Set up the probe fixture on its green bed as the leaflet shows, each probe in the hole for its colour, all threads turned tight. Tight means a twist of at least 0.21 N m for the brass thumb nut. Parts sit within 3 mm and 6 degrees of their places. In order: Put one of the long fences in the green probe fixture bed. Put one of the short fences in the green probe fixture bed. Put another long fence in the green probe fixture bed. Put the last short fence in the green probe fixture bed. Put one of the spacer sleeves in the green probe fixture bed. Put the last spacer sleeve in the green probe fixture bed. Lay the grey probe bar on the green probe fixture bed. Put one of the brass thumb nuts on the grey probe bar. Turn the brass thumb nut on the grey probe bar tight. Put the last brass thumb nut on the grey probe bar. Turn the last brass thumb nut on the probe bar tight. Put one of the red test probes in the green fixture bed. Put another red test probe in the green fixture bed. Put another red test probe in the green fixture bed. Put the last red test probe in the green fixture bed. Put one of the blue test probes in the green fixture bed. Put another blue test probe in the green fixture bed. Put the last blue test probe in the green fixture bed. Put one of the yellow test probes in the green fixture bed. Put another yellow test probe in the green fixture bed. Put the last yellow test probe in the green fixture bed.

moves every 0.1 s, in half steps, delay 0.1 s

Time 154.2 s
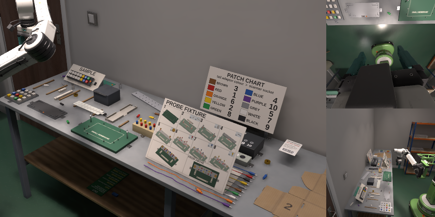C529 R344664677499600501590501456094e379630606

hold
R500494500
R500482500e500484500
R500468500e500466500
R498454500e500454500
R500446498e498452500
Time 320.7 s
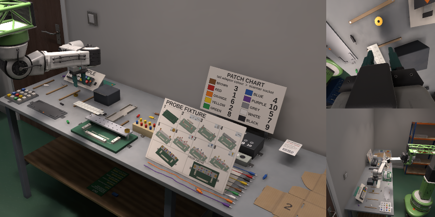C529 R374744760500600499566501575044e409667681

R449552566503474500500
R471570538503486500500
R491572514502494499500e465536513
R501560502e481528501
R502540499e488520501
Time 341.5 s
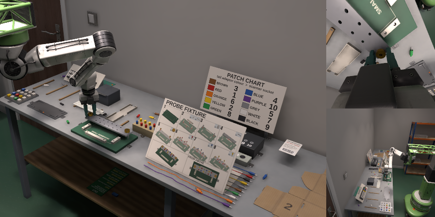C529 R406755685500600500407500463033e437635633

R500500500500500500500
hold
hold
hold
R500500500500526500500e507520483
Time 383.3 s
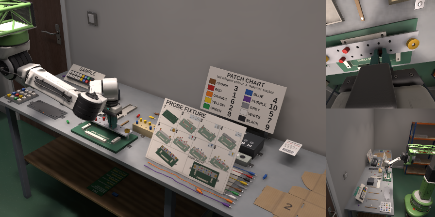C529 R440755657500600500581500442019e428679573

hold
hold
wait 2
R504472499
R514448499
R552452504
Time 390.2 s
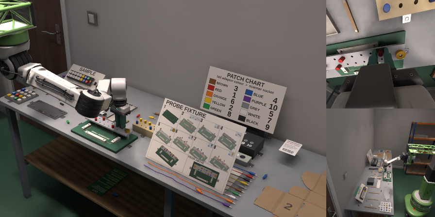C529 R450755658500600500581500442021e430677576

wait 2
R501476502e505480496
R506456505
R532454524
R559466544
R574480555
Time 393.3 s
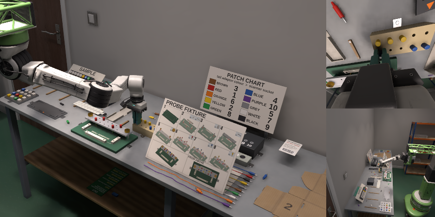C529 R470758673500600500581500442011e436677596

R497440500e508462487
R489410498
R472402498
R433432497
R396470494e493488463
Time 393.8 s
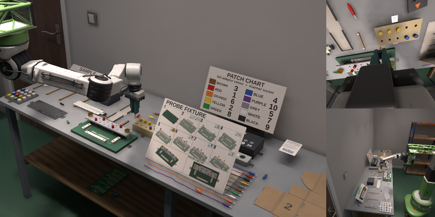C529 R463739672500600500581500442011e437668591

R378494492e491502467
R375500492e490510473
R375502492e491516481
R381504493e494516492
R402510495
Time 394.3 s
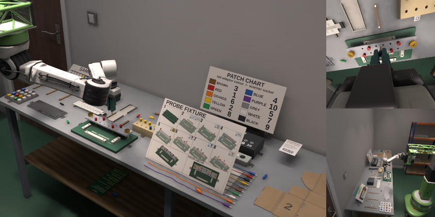C529 R432738670501600500581500442011e435670584

R428518496
R459526498
R484528499
R497518500
hold
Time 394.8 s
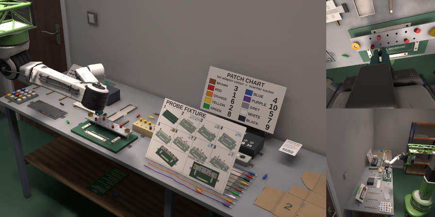C529 R422744669500600500581500442011e434675585

R500500500
hold
R500502500
R501514502
R501526502
R501538502
R500542500
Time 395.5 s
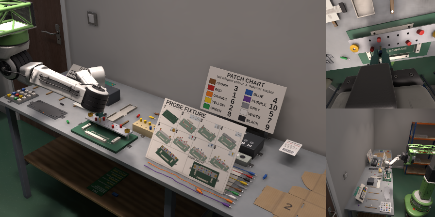C529 R422749670500600500581500442011e433678585

R500540500
R500530500
R500516500
hold
hold
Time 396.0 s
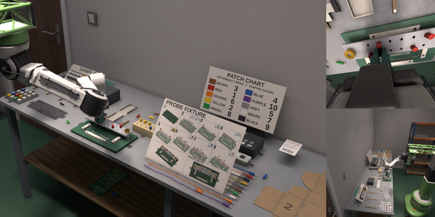C529 R422755670500600500581500442011e432682586

R500500500500500500510
hold
hold
hold
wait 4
R502474499e506480498
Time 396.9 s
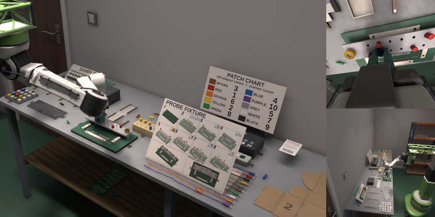C529 R422755670500600500581500442021e432682586

R512450496e510464493
R549452492e509458486
R587470486e504466482
R609484483e503470483
R613494482e503476490
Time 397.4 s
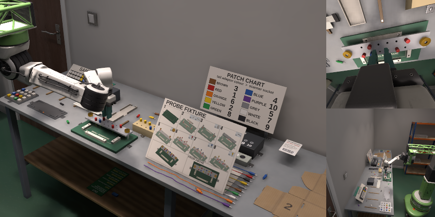C529 R437746667500600500581500442021e434673582

R617498481e504480499
R617498481e505482504
R617498481e507488513
R616500483e509492523
R613500482e510492527
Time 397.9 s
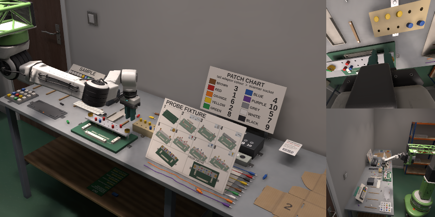C529 R468746662499600500581501442021e436669585

R606502482e510492530
R587512487
R561524493
R532530496
R510526497
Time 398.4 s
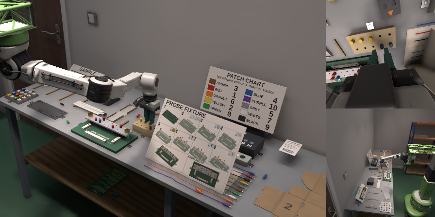C529 R488750659499600500581501442021e437671593

R502518499
R500510500
R500512500
R500522500
R500524500
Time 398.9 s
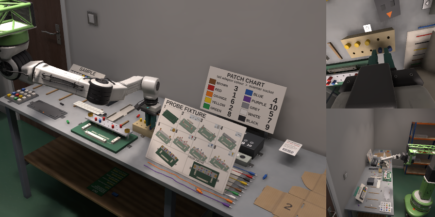C529 R488755659500600500581500442021e437674594

R498520501
hold
hold
hold
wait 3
R499500498500500500479
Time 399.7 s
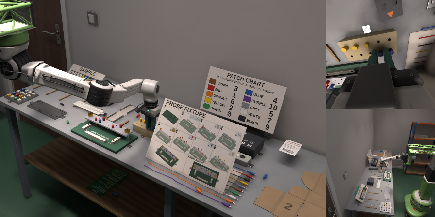C529 R488758659500600500581500442021e437675595

hold
R500500500
hold
hold
hold
hold
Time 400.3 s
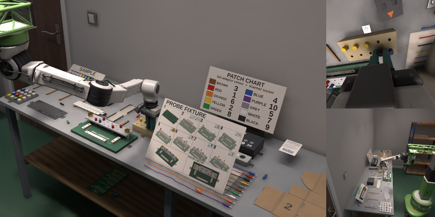C529 R488758659500600500581500442012e437675595

hold
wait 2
R500476500
R499448498e505466486
R496420498e507452483
R486410501e504446475
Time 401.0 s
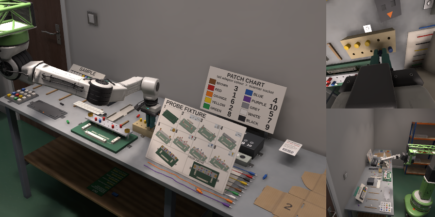C529 R488751659500600500581500442011e437669592

R451428508500500500500e499462468
R415458512e493476460
R396484514
R389496514
R387502515
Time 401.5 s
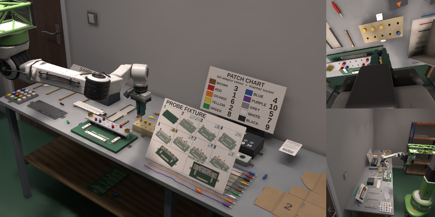C529 R470738662501600500581499442011e436664583

R389502517e493508483
R395500515e496506491
R403502513e498508497
R423512509e497516500
R446522507e498520504
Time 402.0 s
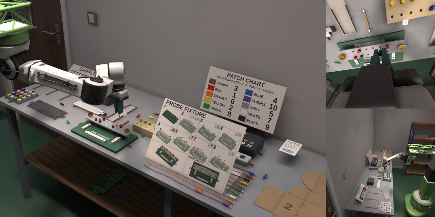C529 R442739666501600500581500442011e435667581

R471526504e498518504
R490524503
R498516501
hold
hold
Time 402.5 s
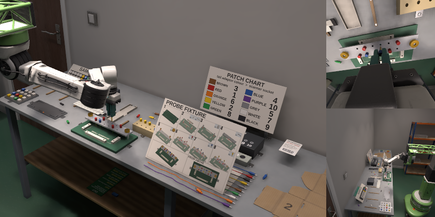C529 R438744666500600500581500442011e434670582

hold
R502512499
R503528500
R501540502
R498542501
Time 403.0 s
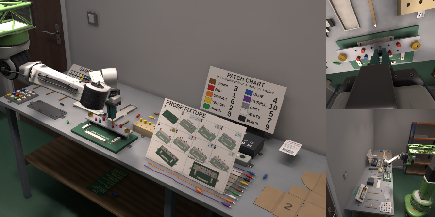C529 R438749666500600500581500442011e434673582

R499538498
R500528500
R500516500
hold
hold
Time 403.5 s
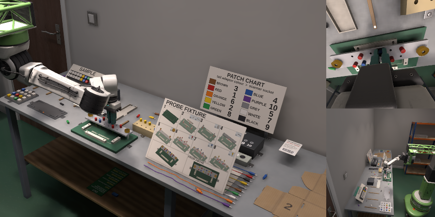C529 R438755666500600500581500442011e433677583

R502500499500500500510
hold
hold
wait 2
R498500501
hold
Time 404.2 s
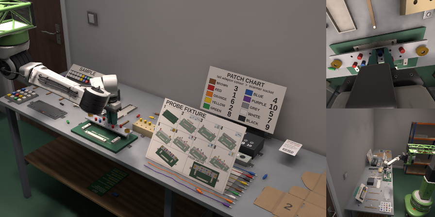C529 R438755666500600500581500442021e433677583

hold
hold
R502472499
R512448496
R552452490e509458491
R590472481e507462493
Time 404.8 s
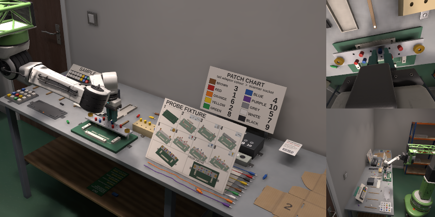C529 R442748665500600500581500442021e434672581

R614486477e507474503
R618494476e506484508
R620498477e507490517
R620498475e509492523
R617498474e512496533
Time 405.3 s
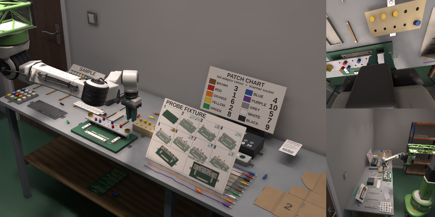C529 R470746660500600500581500442021e436668584

R610502477e511500539
R590512481e509506540
R565524487e507512537
R535530494
R513528498
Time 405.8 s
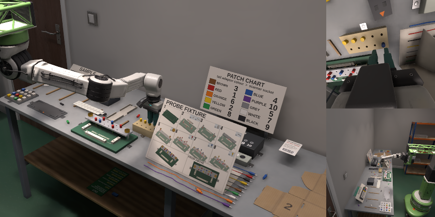C529 R494749655499600500581501442021e438670594

R503518498
R499508498
R500514500
R500524500
R498524501
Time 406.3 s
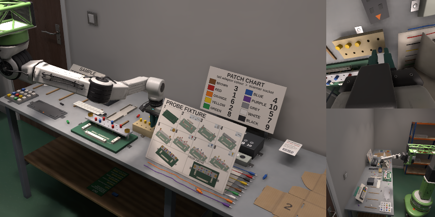C529 R495755655500600500581500442021e437673595

R498518501
hold
R500504500
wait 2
R500498500500500500479
hold
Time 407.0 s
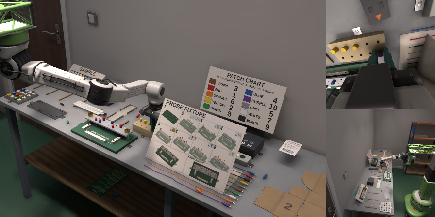C529 R494758655500600500581500442021e437674596

hold
hold
hold
hold
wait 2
R500472500
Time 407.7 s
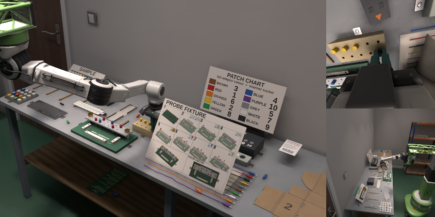C529 R494758655500600500581500442011e437674596

R499440498e505462484
R489410498e506444471
R470404497e502444462
R432430495e492462444
R396468494e482480431
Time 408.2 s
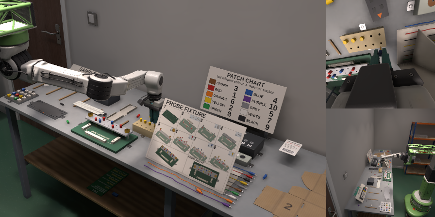C529 R488738655501600500581500442011e437663587

R375496492e478496432
R373500491e478502442
R375500492e478502449
R381504493
R400510496
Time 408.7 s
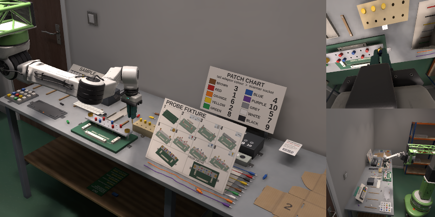C529 R456738652501600500581499442011e431663571

R423520496
R459528498
R484528499
R497518500
hold
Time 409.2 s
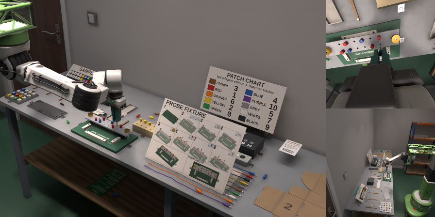C529 R446743652500600500581500442011e429667569

hold
hold
R501514502
R502528503
R502540503
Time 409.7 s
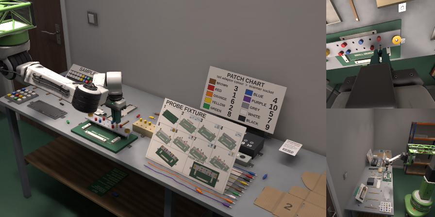C529 R446747652500600500581500442011e429669570

R500542500e499522508
R500538500e498518504
R500530500e498514504
R500516500
hold
